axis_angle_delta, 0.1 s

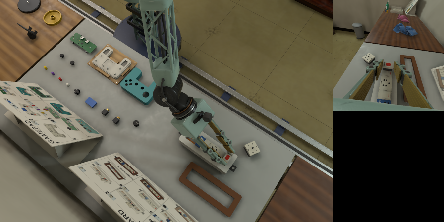R 913 -582 96, 76 0 -65, -1 -100 0, 44. Base. Camera 925 -902 1124, -26 30 -92, 80 60 -3

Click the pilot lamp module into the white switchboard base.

position: 0.0 0.0 -0.6; gripper: 3.5
